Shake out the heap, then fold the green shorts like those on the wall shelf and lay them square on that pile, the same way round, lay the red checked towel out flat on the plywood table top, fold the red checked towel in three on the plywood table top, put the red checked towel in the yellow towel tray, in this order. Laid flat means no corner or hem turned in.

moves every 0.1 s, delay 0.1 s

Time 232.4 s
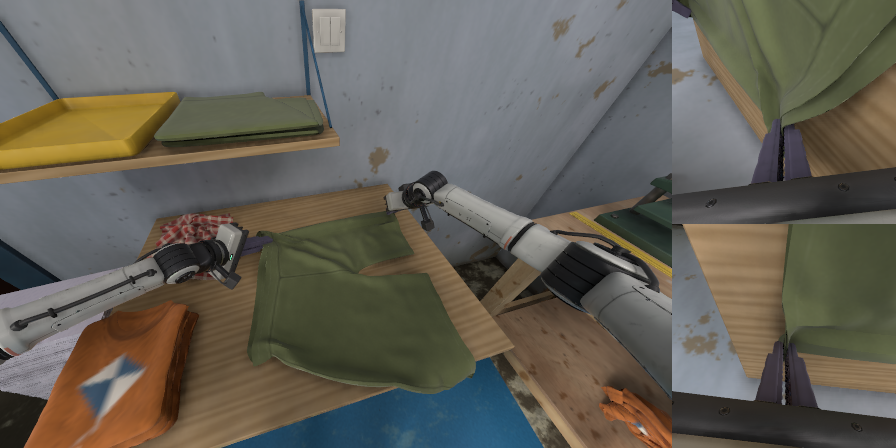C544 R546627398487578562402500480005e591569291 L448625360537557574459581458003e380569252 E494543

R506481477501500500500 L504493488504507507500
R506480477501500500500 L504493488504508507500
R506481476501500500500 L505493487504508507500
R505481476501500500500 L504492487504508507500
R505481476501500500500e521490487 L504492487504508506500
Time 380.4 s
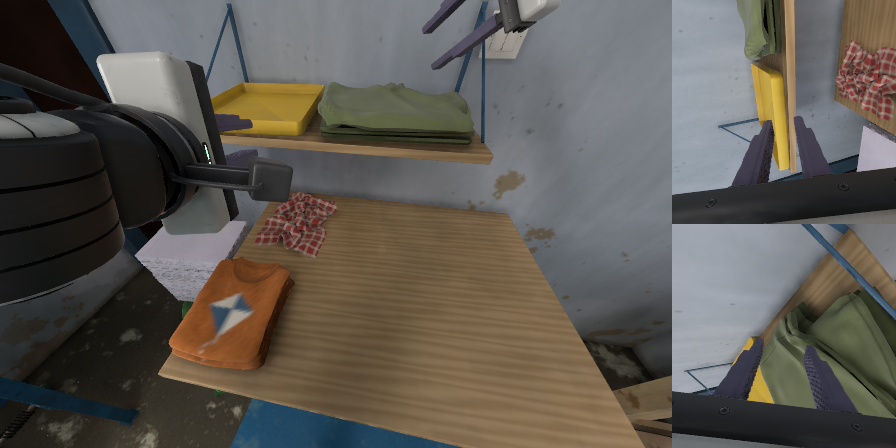C544 R545512384458562566534579448055e603516288 L467534326497531595505595470028e394507267 E494543

R500490475500503500500
R500491477500503500500
R500493480499502500500
R499494485
R499496489500501500500
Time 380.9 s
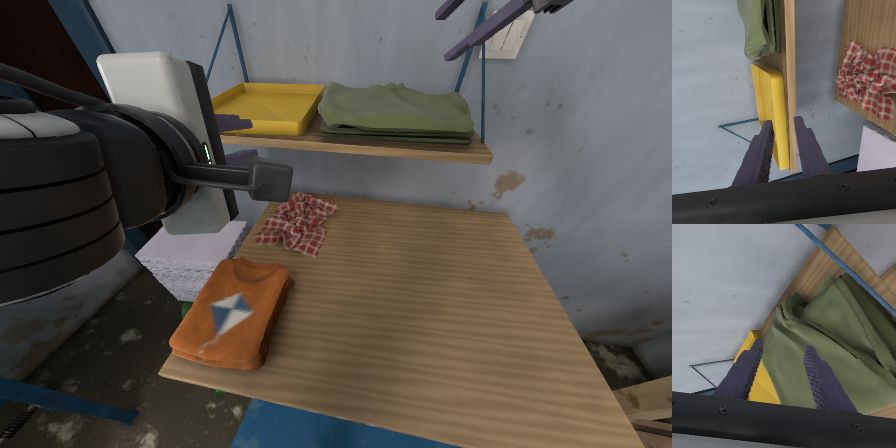C544 R545508372461562568531579447055e609515283 L467534326497530595505595470028e394507267 E494543

R500498494
hold
hold
hold
R498501493e504497495 L498503500499499499503
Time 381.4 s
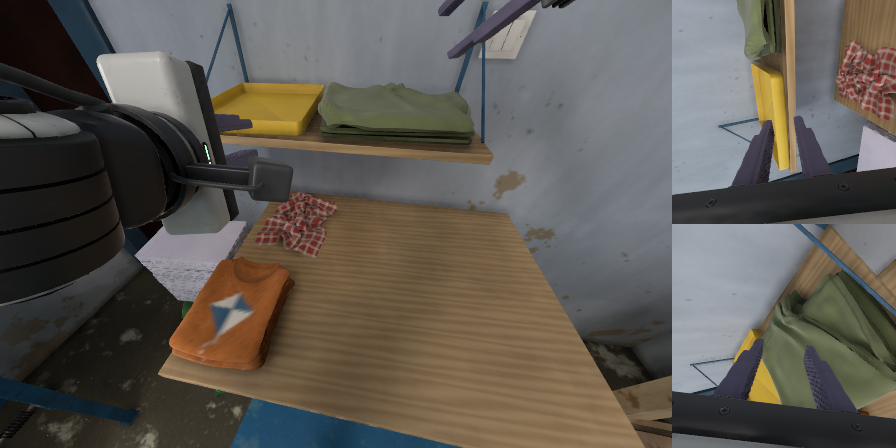C544 R545507369461562569531579447055e610514281 L467534326497530595505595470028e394507267 E494543

R496503486 L496506501498499497500
R495504478499501500500 L494508501497498495500
R494505473498502500497 L493510501496497493504
R493506467499503500500 L492513502495496492500
R492508462499502499500 L491515502494495491500
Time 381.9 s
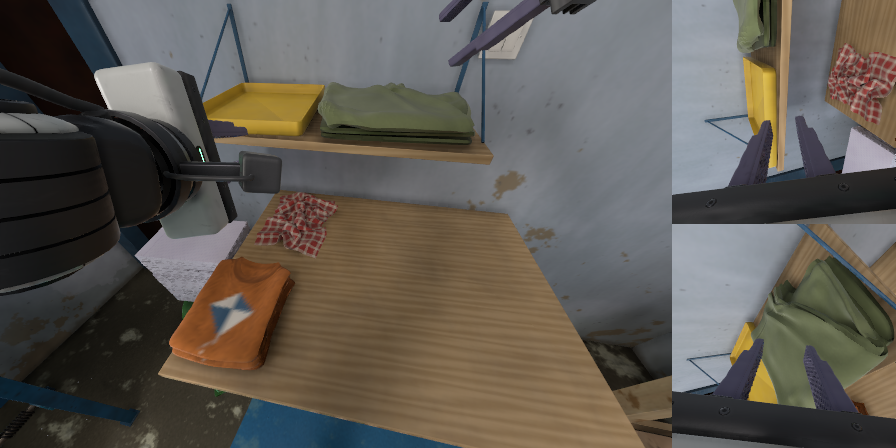C544 R543509359463562569529578445055e614514278 L464538327496536593514593465032e392510266 E494543

R491508460498502499500 L490517502494495490500
R490509461497502500500 L489517502494495489500
R488512465498502499500 L489517502494495490500
R488515470498501497497 L490516502494495490504
R487520478498497493500 L490516502494495490500
